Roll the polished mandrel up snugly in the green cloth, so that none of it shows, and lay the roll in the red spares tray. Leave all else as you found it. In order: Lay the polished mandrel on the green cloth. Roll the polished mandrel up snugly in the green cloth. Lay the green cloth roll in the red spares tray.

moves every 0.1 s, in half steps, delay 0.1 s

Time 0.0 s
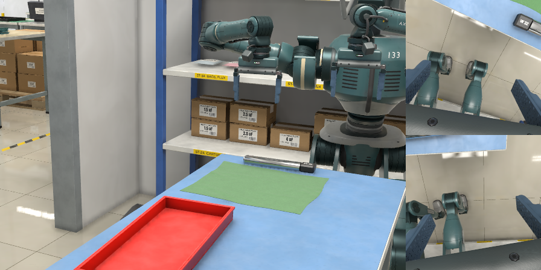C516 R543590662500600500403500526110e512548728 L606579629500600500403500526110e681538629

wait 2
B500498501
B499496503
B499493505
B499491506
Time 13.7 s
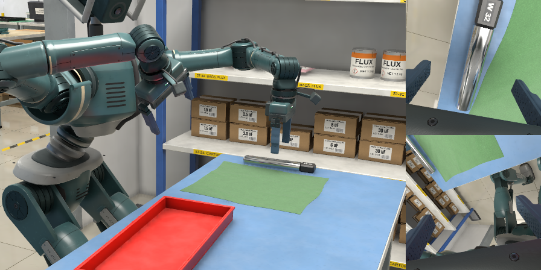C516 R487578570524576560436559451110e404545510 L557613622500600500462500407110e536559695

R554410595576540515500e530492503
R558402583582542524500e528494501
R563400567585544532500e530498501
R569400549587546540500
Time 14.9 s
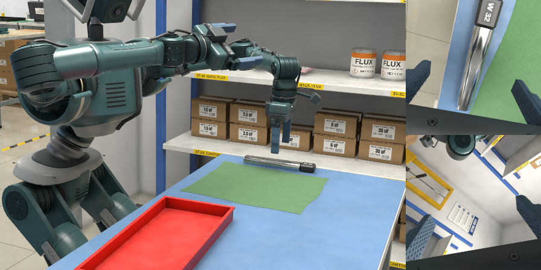C516 R530541588584500555458436564110e425545511 L557613622500600500462500407110e536559695

R543552425565556567500e520508502
R523562430559554567500e518508502
R503572440555552569500e516506502
R485580452549548569500e516506502
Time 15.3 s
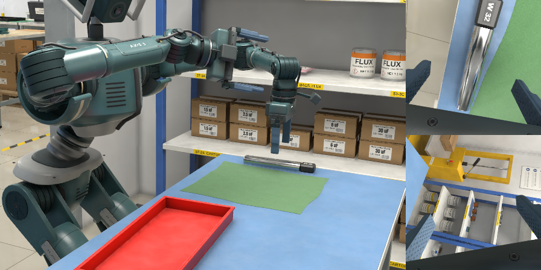C516 R538553573593526524518407532110e430547511 L557613622500600500462500407110e536559695

R469584463543546567500e518506504
R452582477537542567500e516504504
R438576487531538565500e514502504
R430566493527532565500e512504502
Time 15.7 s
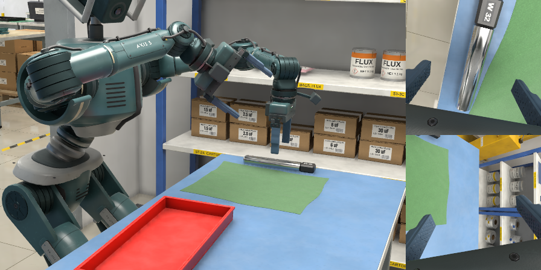C516 R530570567577563510564424491110e433548512 L557613622500600500462500407110e536559695

R424554499523528560500e514508502
R422546505517524556500e512506502
R422536507513520552500e510504502
R424526505509516548500e512504504
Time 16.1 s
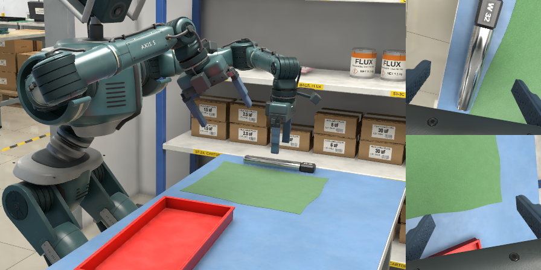C516 R514581567547588508585458467110e435549512 L557613622500600500462500407110e536559695

R430516505505514544500e510502502
R436512505503510538500e510504502
R446506503503508532500e508504502
R454502501501506528500e508504502
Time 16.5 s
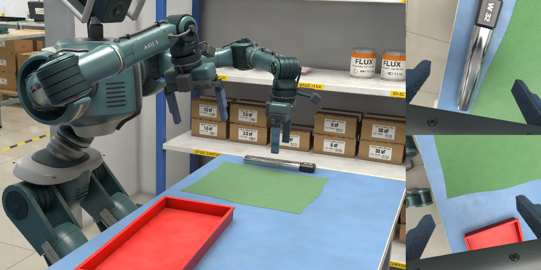C516 R500584567520598509589486457110e437550513 L557613622500600500462500407110e536559695

R462500501502504522500
R474500502500502516500
R484500500500502510500
R492500500
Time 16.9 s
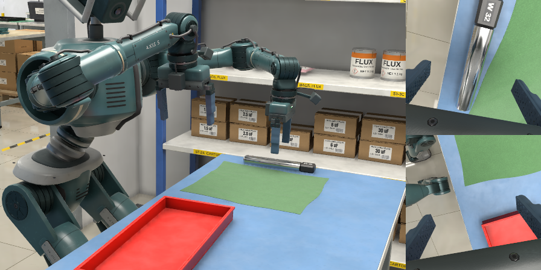C516 R493584568506599509589499455110e438551513 L557613622500600500462500407110e536559695

hold
hold
L500502500500500500460
L498510500500500500460
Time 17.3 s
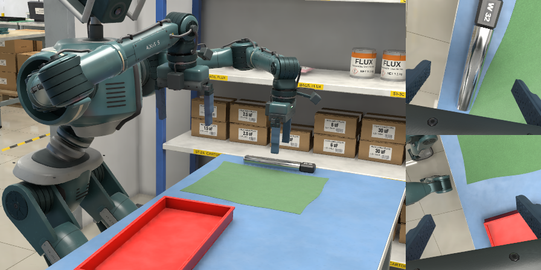C516 R492584568505599509589500454110e438550513 L557613622500600500462500407110e536559695

L496522500500500500460
L496538500500500500460
L496550500502500500463
L498550500
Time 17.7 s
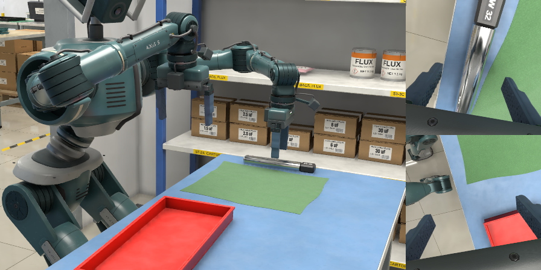C516 R492584568505599509589500454110e438550513 L556619622500600500462500407076e536561695

L498542498
L500530500
L500520500
hold
